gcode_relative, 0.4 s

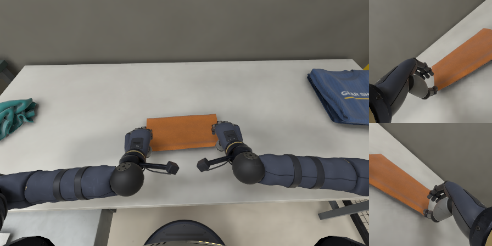R 443 -115 873, 36 4 -93, 92 12 36, 31, tips 15 24 124, 21 70 125, 4 70 125, -12 71 122, -28 72 109. L 420 125 874, 36 3 -93, -93 -5 -36, 32, tips 15 -23 124, 21 -70 126, 4 -70 125, -12 -71 122, -27 -72 109. Base. Head 0 54. Camera 123 0 1408, 59 0 -81, 0 -100 0

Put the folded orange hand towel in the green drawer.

T1 G91 G1 X4.8 Y7.3 Z12.2 A-1.0 B8.0 C1.6 S31.5
T2 G91 G1 X8.2 Y-6.7 Z10.7 A-0.1 B8.0 C-2.3 S31.9
